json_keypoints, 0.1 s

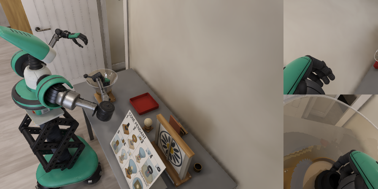R 434 -78 111, -1 1 -100, 84 54 0, 32, tips 15 14 124, 15 78 125, 7 44 65, -10 41 58, -21 40 52. L 508 264 338, 37 -52 -77, -45 63 -63, 35, tips 15 -22 124, 21 -72 125, 4 -72 125, -12 -72 121, -28 -75 109. Base. Camera -212 -1158 1141, 53 53 -66, 72 -70 2
{"right": {"points": [434.2, -79.5, 231.4, 411.6, -92.1, 111.4, 455.4, -64.4, 111.4], "thumb": [14.5, 13.9, 124.3], "index": [14.8, 77.8, 125.2], "middle": [6.7, 43.7, 64.8], "ring": [-9.5, 40.6, 57.6], "little": [-21.2, 40.4, 52.3]}, "left": {"points": [463.6, 325.5, 430.6, 495.3, 280.9, 320.3, 520.1, 246.3, 355.1], "thumb": [15.2, -22.0, 124.0], "index": [21.1, -72.2, 124.9], "middle": [4.3, -71.8, 125.0], "ring": [-12.2, -72.0, 121.3], "little": [-27.7, -74.8, 109.2]}, "base": [0.0, 0.0, 0.000]}

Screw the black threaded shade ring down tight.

{"right": {"points": [433.9, -80.5, 229.1, 415.1, -81.5, 109.2, 452.0, -79.0, 109.1], "thumb": [16.2, 29.4, 122.4], "index": [16.8, 58.4, 121.8], "middle": [6.6, 43.7, 63.9], "ring": [-9.6, 41.1, 57.1], "little": [-21.1, 41.1, 51.4]}, "left": {"points": [463.4, 325.0, 431.0, 495.2, 280.4, 320.7, 519.8, 245.9, 355.4], "thumb": [15.3, -21.4, 124.0], "middle": [4.3, -71.7, 125.0], "ring": [-12.1, -71.9, 121.2]}, "base": [-0.1, -0.2, 0.000]}
